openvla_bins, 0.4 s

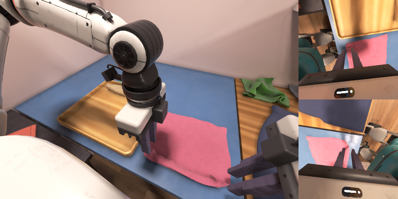R 194 181 276, -19 67 72, -42 61 -67, 26. L -1 122 344, 6 76 64, 43 -60 67, 26. Base. Head 32 42. Camera 397, 0 -74 -67

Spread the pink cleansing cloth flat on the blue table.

127 129 151 121 137 117 37 137 130 148 130 123 133 37 128 128 128 128 128
